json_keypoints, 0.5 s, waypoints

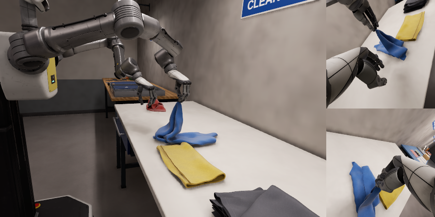R 732 -231 1033, 1 0 -100, 57 -82 1, 0, tips 17 41 134, 23 49 134, 5 54 136, -11 52 132. L 593 -45 978, 0 0 -100, -79 61 0, 32, tips 15 -26 134, 25 -75 135, 6 -75 135, -11 -75 131. Base. Camera 310 -1114 1227, 33 91 -24, 94 -33 3
{"right": {"points": [730.7, -230.5, 1153.2, 726.3, -222.8, 1033.1, 737.8, -239.2, 1033.3], "thumb": [17.0, 41.4, 133.9], "index": [23.4, 49.4, 134.1], "middle": [5.2, 54.1, 135.9], "ring": [-11.2, 51.6, 131.6]}, "left": {"points": [592.9, -45.4, 1098.1, 572.7, -29.4, 978.1, 613.9, -61.3, 978.2], "thumb": [14.6, -26.4, 134.3], "index": [25.4, -74.7, 135.3], "middle": [6.4, -74.8, 135.2], "ring": [-11.2, -74.9, 131.3]}, "base": [0.0, 0.0, 0.000]}

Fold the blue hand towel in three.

{"right": {"points": [751.1, -230.4, 1133.1, 745.9, -222.3, 1013.0, 757.4, -238.6, 1013.1], "thumb": [20.1, 69.3, 120.9], "index": [19.6, 35.5, 127.4], "middle": [5.4, 43.7, 130.2], "ring": [-11.1, 51.8, 130.8]}, "left": {"points": [581.3, -61.7, 1073.7, 560.4, -46.3, 953.6, 603.3, -76.8, 953.8], "thumb": [14.6, -25.9, 134.5], "middle": [6.3, -74.3, 135.3], "ring": [-11.2, -75.0, 131.3]}}
